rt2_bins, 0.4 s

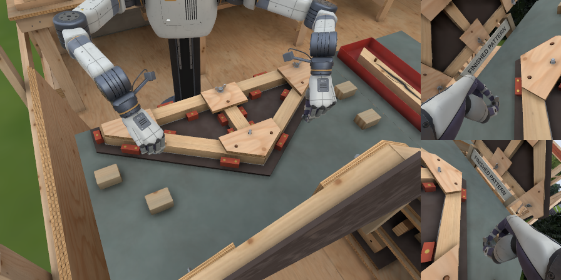R 734 -101 100, 1 -1 -100, 74 68 0, 5, tips 16 32 124, 16 60 125, 7 44 67, -10 41 59, -21 40 54. L 645 384 99, 0 0 -100, -100 4 0, 4, tips 16 -32 124, 16 -58 126, 7 -45 63, -10 -42 56, -22 -41 51. Camera 1254 7 817, -60 6 -80, 9 100 1

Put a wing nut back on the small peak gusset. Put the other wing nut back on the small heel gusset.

0 61 91 129 128 129 115 255 128 132 127 128 125 127 128 129 126 128 129 126 128 129 126 135 53 129 128 128 141 255 128 128 128 128 128 128 128 128 128 128 128 128 128 128 128
